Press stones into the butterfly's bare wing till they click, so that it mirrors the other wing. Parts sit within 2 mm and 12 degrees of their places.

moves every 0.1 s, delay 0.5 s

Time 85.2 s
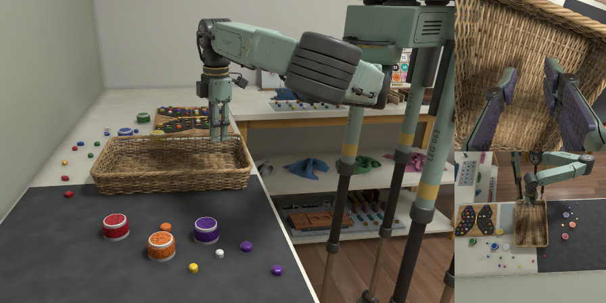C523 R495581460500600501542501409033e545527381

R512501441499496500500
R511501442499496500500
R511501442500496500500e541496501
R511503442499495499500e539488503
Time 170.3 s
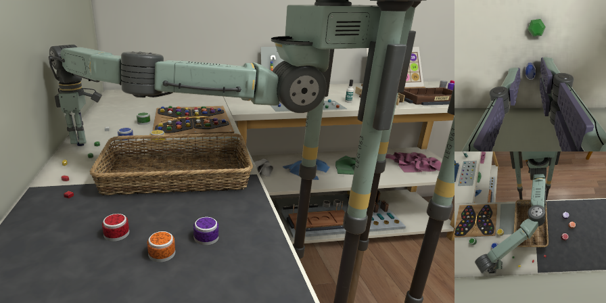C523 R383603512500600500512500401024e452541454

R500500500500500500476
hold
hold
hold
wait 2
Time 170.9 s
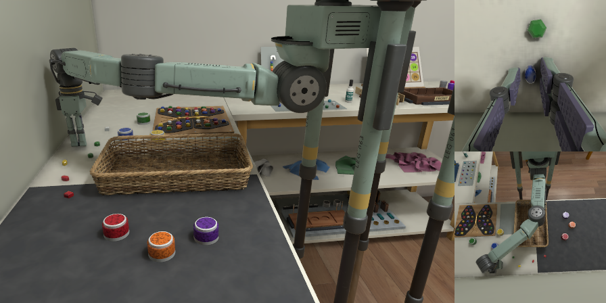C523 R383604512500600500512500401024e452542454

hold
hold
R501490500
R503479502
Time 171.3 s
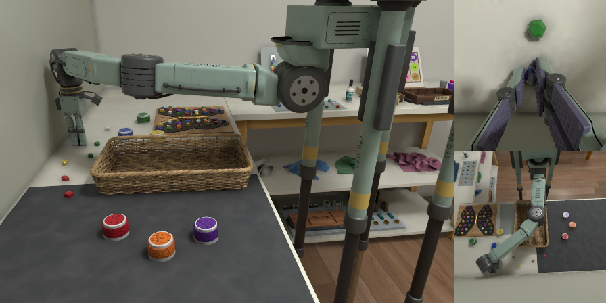C523 R383604512500600500512500401013e452542454

R512468507
R525467514
R537476521
R546489526
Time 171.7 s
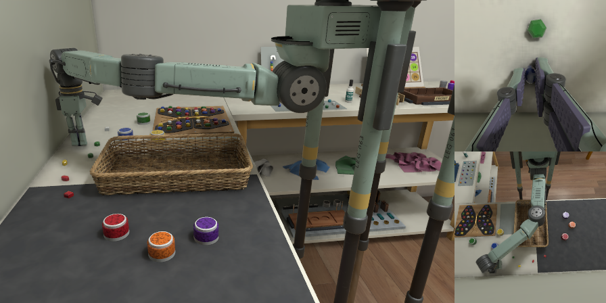C523 R383604512500600500512500401012e452542454

R549499527
R550500528
R550500528
R549500528
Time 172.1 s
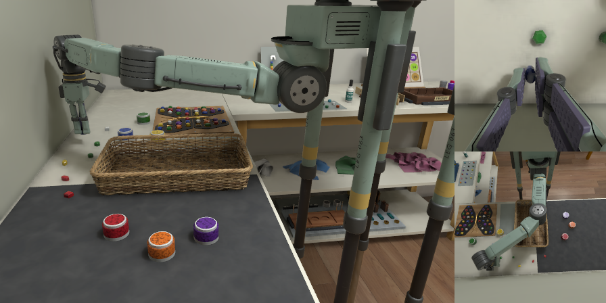C523 R390592516499600500512500401012e453534450

R550501528
R549501528
R549500528
R550500528
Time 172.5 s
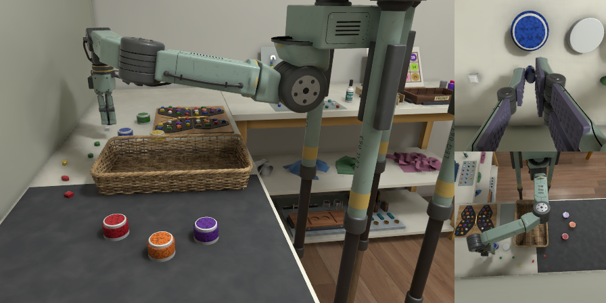C523 R410591527499600499512500401012e454532448

R550500528
R549500528
R549500528
R549500528
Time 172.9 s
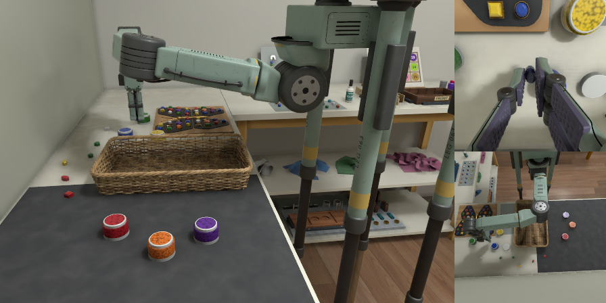C523 R430591539500600500512500401012e454530452

R549500527
R549501528
R547503527
R544506525
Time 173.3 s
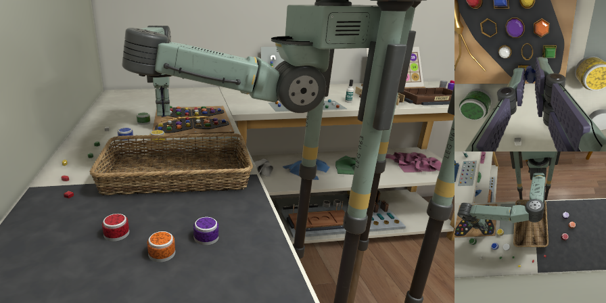C523 R451591550500600499512499401012e454529461

R530513516
R515518508
R504514502
hold
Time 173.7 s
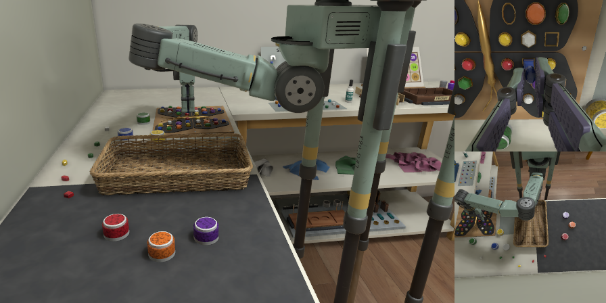C523 R471591561500600499512499401012e456528474

R500500500
hold
R500501500
R499505500
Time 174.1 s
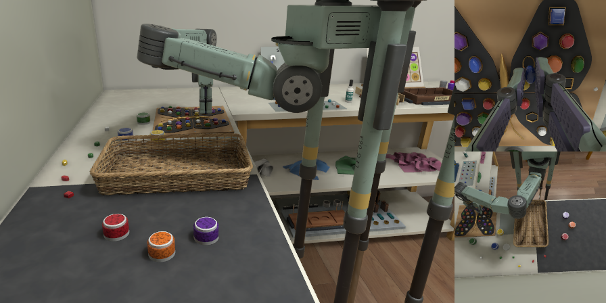C523 R481596567500600499512499401012e457529481

R499509501
R499510501
R500509500
R500511500
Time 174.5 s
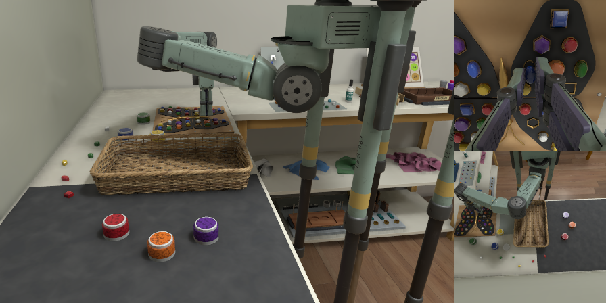C523 R482597567500600500512500401012e457530481

R500513500
R499512500
hold
R499507500
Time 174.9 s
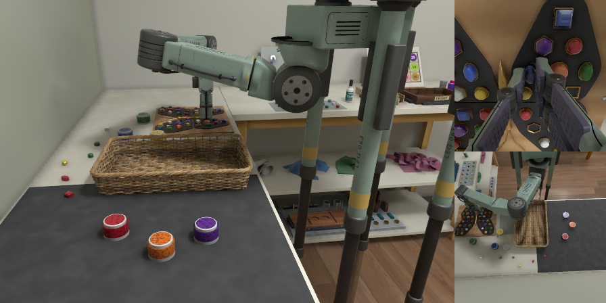C523 R481601567500600500512500401012e456532481

R500503500
R500502500
hold
hold
R500502500500500500510
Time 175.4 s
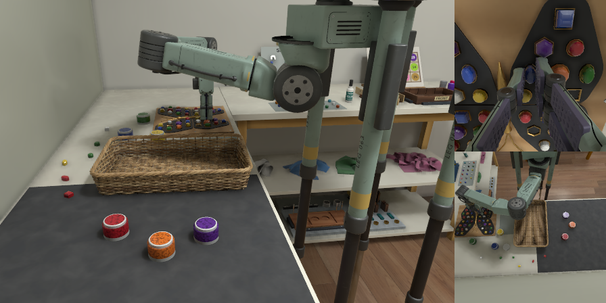C523 R482601567500600500512500401012e456532481

R500502500500500500506
hold
R500500500
hold
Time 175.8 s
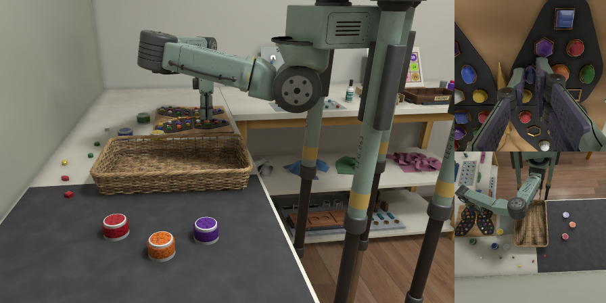C523 R482601567500600500512500401012e456532481

hold
R499489500500499500500
R499477498500497500508
R495463491500494500500
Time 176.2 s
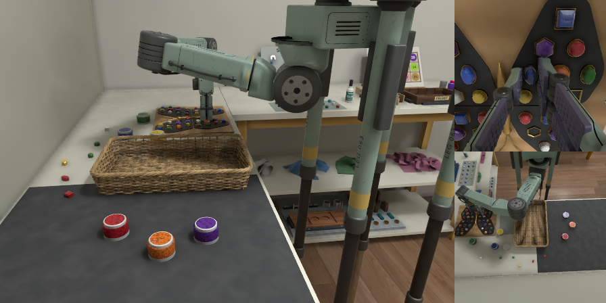C523 R482602567500600500512500401018e456532481

R490458482500492500500
R482462470500491500500
R477475460500491500500
R473486452500490500500
R472495449500490500500
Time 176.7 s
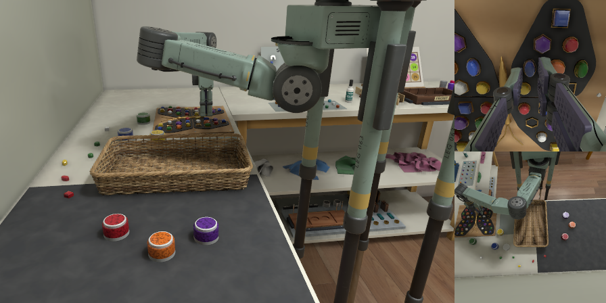C523 R481593566500600500517500401023e457528479

R472499449499490500500
R472500450499491500500
R472500450499491500500
R471501449499491500500
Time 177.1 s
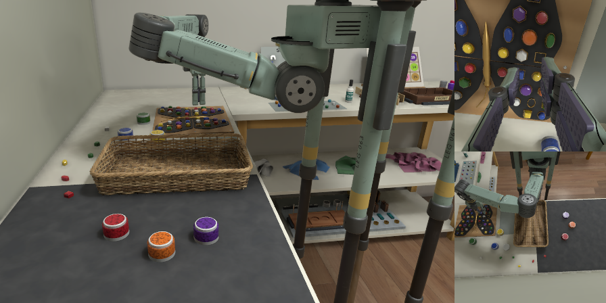C523 R473582554500600500528500404026e456522467

R471501448499490500500
R472500450500491500500
R472500450500491500500
R472500450499491500500
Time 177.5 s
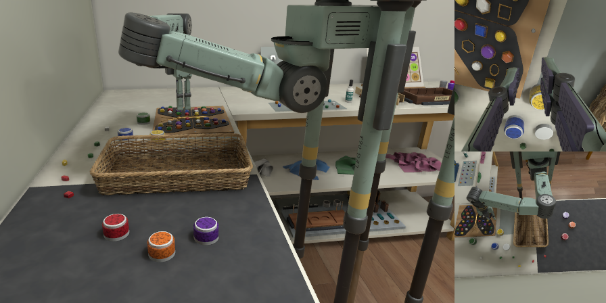C523 R462581533500600501541501409026e457521445

R471500449499490500500
R472500450499490500500
R472500450500490500500
R471500449500491500500
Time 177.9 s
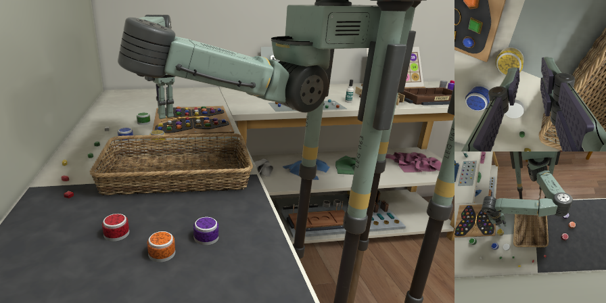C523 R449581509500600501554501416026e464523420

R471500448499491500500
R472500450499491500500
R472500450499490500500
R472500450500490500500
